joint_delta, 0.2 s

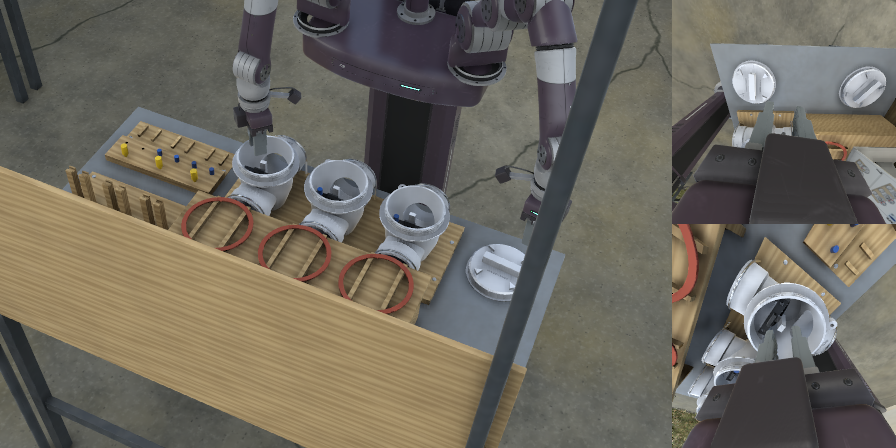R joints 6 4 59 99 3 18 36, 345 -212 198, 0 1 -100, -70 -71 -1, 24. L joints 35 40 -2 103 0 39 45, 408 434 282, 0 0 -100, 99 -17 0, 30. Torso joints 829. Base. Camera 1574 491 1559, -61 -25 -76, -41 91 3

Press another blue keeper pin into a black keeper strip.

R601518498488474496423500 L500500500500499500501500 B500500500
